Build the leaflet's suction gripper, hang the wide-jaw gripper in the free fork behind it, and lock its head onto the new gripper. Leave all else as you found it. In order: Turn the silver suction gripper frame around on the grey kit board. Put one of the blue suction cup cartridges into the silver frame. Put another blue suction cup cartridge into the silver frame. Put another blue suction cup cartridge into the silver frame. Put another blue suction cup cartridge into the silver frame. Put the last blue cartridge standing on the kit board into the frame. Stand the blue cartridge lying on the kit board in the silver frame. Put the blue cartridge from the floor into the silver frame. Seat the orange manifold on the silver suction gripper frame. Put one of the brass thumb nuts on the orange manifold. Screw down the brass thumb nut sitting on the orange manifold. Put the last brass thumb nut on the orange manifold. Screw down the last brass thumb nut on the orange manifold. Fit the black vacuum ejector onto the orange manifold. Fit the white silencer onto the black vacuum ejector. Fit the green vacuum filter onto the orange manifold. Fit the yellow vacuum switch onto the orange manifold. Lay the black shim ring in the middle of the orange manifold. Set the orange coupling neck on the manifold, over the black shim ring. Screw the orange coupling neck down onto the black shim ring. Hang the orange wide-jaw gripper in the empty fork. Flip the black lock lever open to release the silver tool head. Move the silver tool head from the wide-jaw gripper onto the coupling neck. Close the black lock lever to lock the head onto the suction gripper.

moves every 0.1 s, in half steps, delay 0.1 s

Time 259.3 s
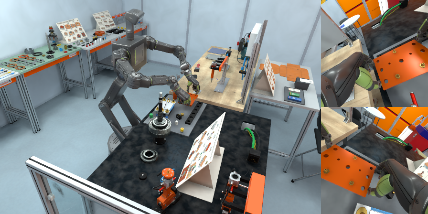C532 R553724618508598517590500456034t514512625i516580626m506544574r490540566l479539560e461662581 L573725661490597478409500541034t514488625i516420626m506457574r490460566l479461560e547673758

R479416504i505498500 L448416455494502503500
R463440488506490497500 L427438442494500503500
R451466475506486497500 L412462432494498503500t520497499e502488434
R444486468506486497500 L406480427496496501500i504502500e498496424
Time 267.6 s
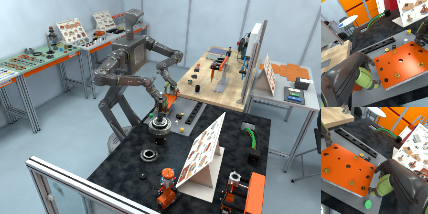C532 R509718592504599516593502464034t514513624i515580626m506544574r490540566l479539560e411655574 L525718636489596475406498535033t514486625i515419625m506457574r490460566l479461560e542674726

R511492520 L489492486t509501500
R510492519 L486490483
R507492518t516505499 L483490483t508499500
R504490521i504500500 L480490486
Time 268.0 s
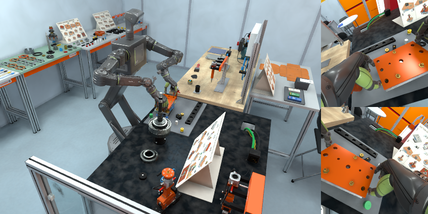C532 R509718592504599516593502464034t514512625i515579626m506544574r490540566l479539560e411655574 L526718636489596475406498535034t514488625i515421625m506457574r490460566l479461560e541674726

Rt516506499
Ri504500500
Ri503500500 Li505505500
Lt508498500
R507492521
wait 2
R507498521 L483498486
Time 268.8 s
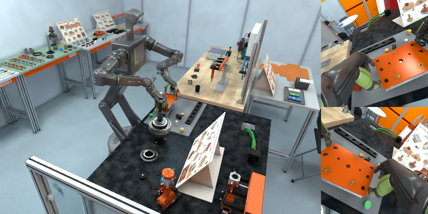C532 R509718592504599516593502464033t514513624i515580625m506544574r490540566l479539560e411655574 L525718636489596475406498535034t514487624i515420625m506457574r490460566l479461560e541674725

R507504521 L483504486
R505508523 L483508486
R505508523 L483506486
R507510521i502500500 L483508486
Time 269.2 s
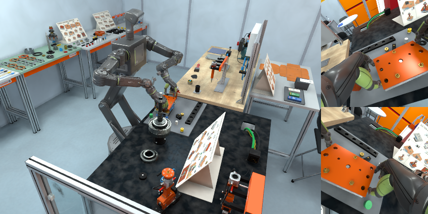C532 R509721592504599516593502464033t514513624i515580625m506544574r490540566l479539560e411656574 L525721636489596475406498535033t514487624i515420625m506457574r490460566l479461560e541675725

R508510523 L483508486
R508510523 L483508486
R507508521 L485508487
R505504514 L487502493e500498497
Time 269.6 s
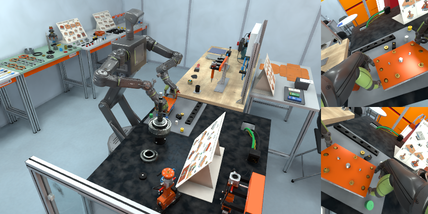C532 R509724592504599516593502464033t514513624i515580625m506544574r490540566l479539560e412656574 L525724636489596475406498535033t514487624i515420625m506457574r490460566l479461560e540677726

R501496507 L489494500
R499494501i502500501 L491490506
R499490499 L494488508
R500474500t511505500 L496474507i503504499
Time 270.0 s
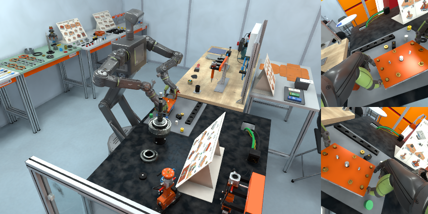C532 R508725591504598517594502465033t519514624i517580626m506544574r490540566l479539560e411657574 L525725637488596474407498537031t518486625i518422626m506457574r490460566l479461560e541677727

R501458501t507504500i498500500 L499460504t503500499i502501499
R500454503t504502500 L499456504t499500500i499499500
R499460501t491497500 L501462507t494501500i496496501
R499476501t489496500 L501476504i496496500
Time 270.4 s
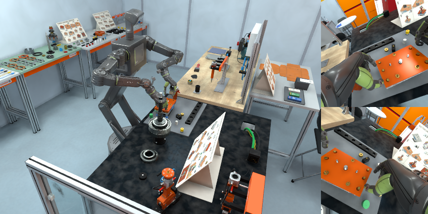C532 R508718590505598517594502465029t527518624i515580626m506544574r490540566l479539560e409656574 L525717638488596473407499538031t520486624i519424625m506457574r490460566l479461560e542675728

R499490501t491496500 L500490503t496501500i497497500
hold
Rt498499500
hold
hold
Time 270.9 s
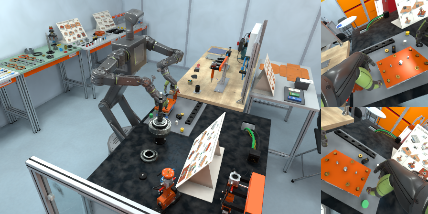C532 R508716590505598518594502465033t515514624i515580626m506544574r490540566l479539560e409655574 L525716638487596473407498538033t515487624i515420625m506457574r490460566l479461560e543673729

hold
L505488523
L515476544e515484538
L525464568e520478564
L529456584e520474581
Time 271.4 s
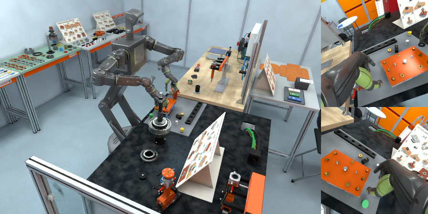C532 R508716590505598518594502465033t515514624i515580626m506544574r490540566l479539560e409655574 L527712644488596473407499538033t515487624i515420625m506457574r490460566l479461560e544672733

L531452592e517468592
L530452594
L530456594
L533460594
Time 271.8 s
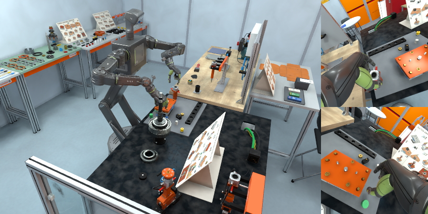C532 R508716590505598518594502465033t515514624i515580626m506544574r490540566l479539560e409655574 L534703663488595473407499538034t515487624i515420625m506457574r490460566l479461560e548666753

L535466597
L535472599e473478616
L535478599e462480615
L535484599e450482615
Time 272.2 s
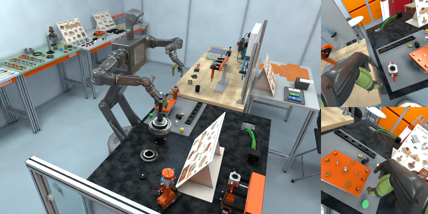C532 R508716590505598518594502465033t515514624i515580626m506544574r490540566l479539560e409655574 L542696684488596473407499538034t515487624i515420625m506457574r490460566l479461560e545661777

L537490601e439484612
L537488601e431484604
L535488602e422482595
L531490604
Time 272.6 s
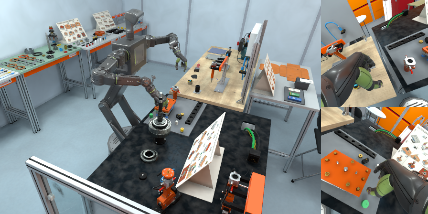C532 R508716590505598518594502465033t515514624i515580626m506544574r490540566l479539560e409655574 L549694702488596473407499538034t515487624i515420625m506457574r490460566l479461560e532658801

L524492605503502500500
L516494605506504497500
L503494603510508493500
L494494603516512490500
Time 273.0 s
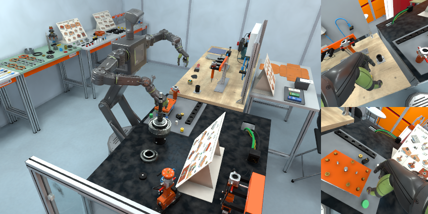C532 R508716590505598517594502465033t515514624i515580626m506544574r490540566l479539560e409655574 L555693725489596476408499539034t515487624i515420625m506457574r490460566l479461560e513654819

L486496603519514490500
L483498603519514490500
L482498602519512490500e403486527
L483498597519512490500e406490521
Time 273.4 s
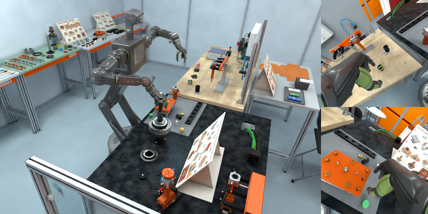C532 R508716590505598517594502465033t515514624i515580626m506544574r490540566l479539560e409655574 L553692751495599490413500548034t515487624i515420625m506457574r490460566l479461560e493650829

L488500579514510492500e429494510
L491500556509508494500
L495500530506504497500
hold
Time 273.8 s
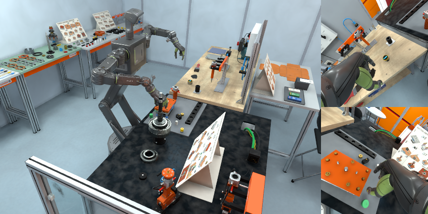C532 R508715590505598517594502465033t515514624i515580626m506544574r490540566l479539560e409655574 L551692765500600498416501554034t515487624i515420625m506457574r490460566l479461560e476648832

hold
hold
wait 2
Rt500499500i500501500m500500501
Rt500494501i501508501m500501512
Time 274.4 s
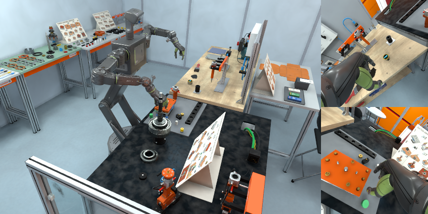C532 R508716590505598517594502465033t515514624i515580626m506544574r490540566l479539560e409655574 L551692767500600500416500554034t515487624i515420625m506457574r490460566l479461560e475648832

Rt500485501i505516501m499513534
Rt500479499i505518499m499544546
Rt500481498i507517498m501557536
Rm501540515
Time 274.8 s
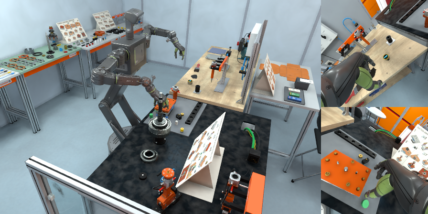C532 R508716590505598517594502465062t515499625i519596627m505558610r490540566l479539560e409655574 L551692767500600500416500554034t515487624i515420625m506457574r490460566l479461560e475648832

Rm501524502
hold
hold
hold
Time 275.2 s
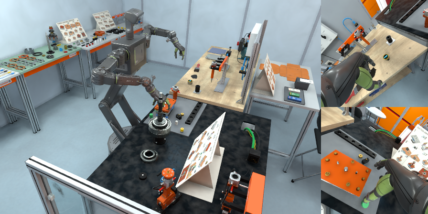C532 R508716590505598517594502465096t515488623i524606624m506605626r490540566l479539560e409655574 L551692767500600500416500554034t515487624i515420625m506457574r490460566l479461560e475648832

hold
R493494487497500500500t500504501i500497501m500498499
R485494473493498501500t500516501i500483501m500489499
R472500454487496504500t500516501m500489500
R465512442484496504500t500512500i500487500m500487500
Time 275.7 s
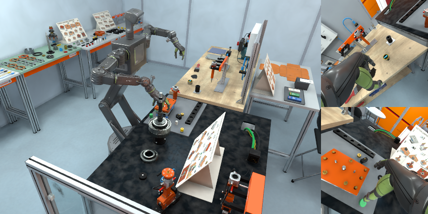C532 R507715587504599515594501465092t515494624i524600625m506602625r490540566l479539560e407654575 L551692767500600500416500554034t515487624i515420625m506457574r490460566l479461560e475648832

R465526442483496503500t500512500i500487500m500488500
R470538451483496503500t500514500i500487500m500488500
R482538470489498503500t500514500i500487500m500488500
R493532490494498503500t500509500i500495500m500488500 L500498500
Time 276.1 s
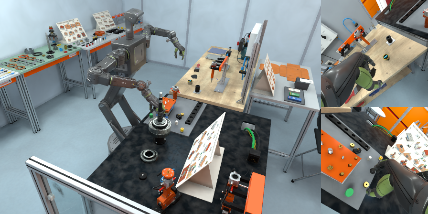C532 R500720575501600503595500468055t515512624i524580625m506585625r490540566l479539560e402654576 L551692766500600500416500554034t515487624i515420625m506457574r490460566l479461560e475648832

R500518500t500502500i500496500m500495500
Rt500502500m500495500
Rm500499500r500500499
Rt500507499i500496500m500496499r500500498l500501498
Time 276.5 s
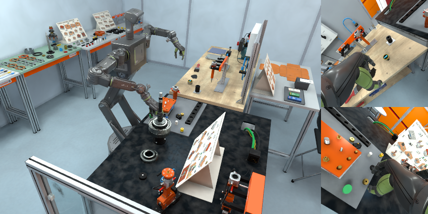C532 R499725574500600500595500469040t515520625i524573625m506576625r490540566l479539560e403655576 L551692766500600500416500554034t515487624i515420625m506457574r490460566l479461560e475648832

Rt500502500i500499500m500499500r500499500l500501500
Rt500499500i500501500m500499500r500500501l500500501
hold
hold
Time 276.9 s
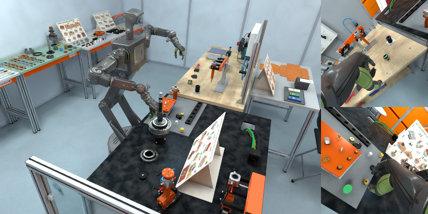C532 R499725574500600500595500469033t515524624i524570625m506573625r490540565l479540559e403655576 L551692766500600500416500554034t515487624i515420625m506457574r490460566l479461560e475648832

hold
hold
R499500499
R500500497
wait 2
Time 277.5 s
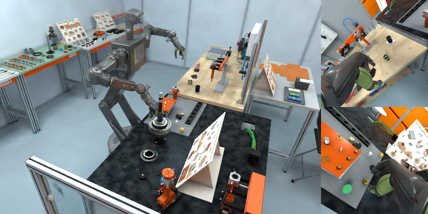C532 R499725574500600500595500469036t515521624i524572625m506573625r490540566l479539560e403655576 L551692766500600500416500554034t515487624i515420625m506457574r490460566l479461560e475648832

hold
R499518501499500499500
R499536501
R497548503
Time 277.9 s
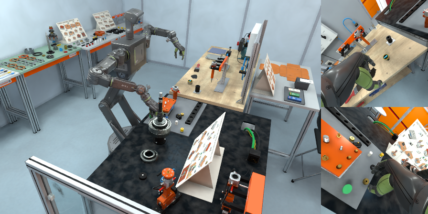C532 R499728574500600500595500469036t515521624i524572625m506573625r490540566l479539560e403655576 L551692766500600500416500554034t515487624i515420625m506457574r490460566l479461560e475648832

R499548501499502501500
R499540501t500505500i500498500m500498500r500500499l500500499
R500526500t500502500
R500512500t500506499i500497500m500497500
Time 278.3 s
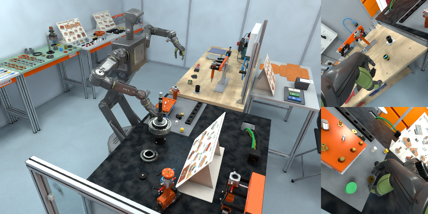C532 R499737574500600500595500468033t515523624i524571625m506572625r490540566l479539560e406657575 L551692766500600500416500554034t515487624i515420625m506457574r490460566l479461560e475648832

Rt500499500i500499500m500499500
Rr500500501
Rt500503500i500496500m500496500l500500501
Rt500504500
Ri500496500m500496500
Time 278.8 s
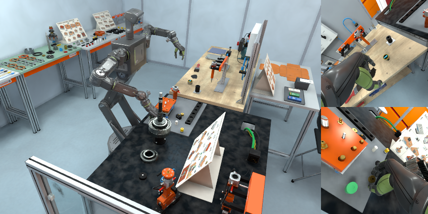C532 R499738574500600499595500468029t515525624i524569625m506569625r490540566l478539559e407657575 L551692766500600500416500554034t515487624i515420625m506457574r490460566l479461560e475648832

Rt500503500i500496500m500496500
Rt500503500i500496500m500496500
Rt500503500i500495500m500496500
Rt500499500i500501500m500496500
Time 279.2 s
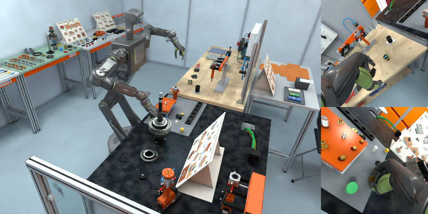C532 R499738574500600499595500468021t515529624i524565625m506564625r490540566l478539560e407657575 L551692766500600500416500554034t515487624i515420625m506457574r490460566l479461560e475648832

Rm500495500
Rt500504499i499497499m500499499r500500499l501500499
Rt501512497i499493498m500498498r500500497l501500498
Rl501500497
